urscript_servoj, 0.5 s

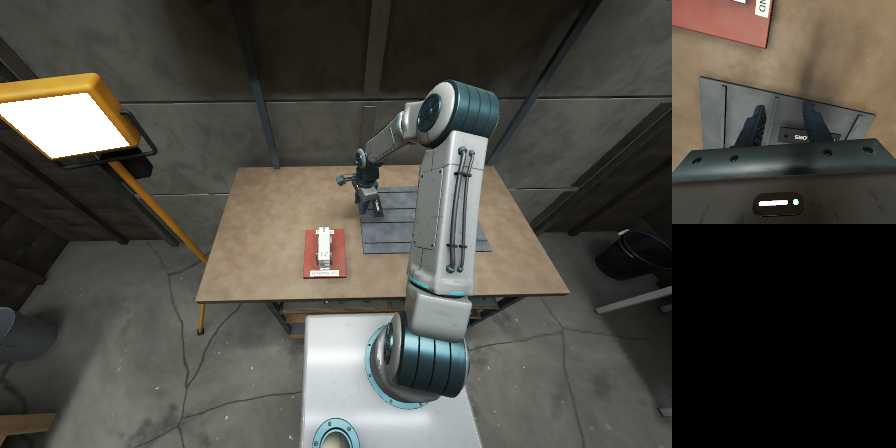R joints 13 47 22 100 -21 38 -88, 582 41 102, -1 5 -100, 95 30 0, 45. Torso joints 553. Base. Camera -3 148 795, 59 -2 -81, -3 -100 0
servoj([0.2216, 0.8130, 0.3793, 1.7491, -0.3639, 0.6614, -1.5369])
rq_move(151)
set_torso([0.553])
set_base([0.000, 0.000, 0.0000])

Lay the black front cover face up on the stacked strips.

servoj([0.4125, 1.0138, 0.5709, 1.5241, -0.6065, 0.8677, -2.3721])
set_base([0.000, 0.000, 0.0004])
